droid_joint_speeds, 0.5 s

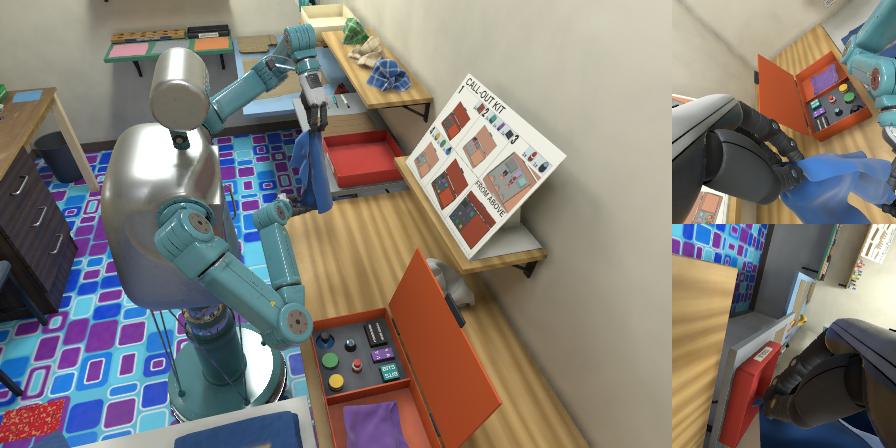R joints 48 32 -66 144 23 -60 -37, 368 32 202, 81 31 -50, -36 93 0, 0, tips 14 38 125, 21 46 124, 4 47 125. L joints 115 29 -60 97 111 -87 4, 406 43 461, -2 -1 -100, -27 96 -1, 0, tips 18 -45 122, 26 -58 125, 5 -52 123. Torso joints 297. Base. Camera 234 -949 1012, 17 73 -66, 97 -23 0

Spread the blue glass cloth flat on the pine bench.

[0.40, 0.07, 0.21, -0.02, 0.84, -0.20, 0.05, 1.00, 0.000, 0.000, 0.000, 0.000, 0.000, 0.000, 0.000, 0.000, 0.000, -0.26, 0.15, 0.03, -0.26, 0.12, 0.06, -0.15, 1.00, 0.000, 0.000, 0.000, 0.000, 0.000, 0.000, 0.000, 0.000, 0.000, 0.001, 0.000, 0.000, 0.000]
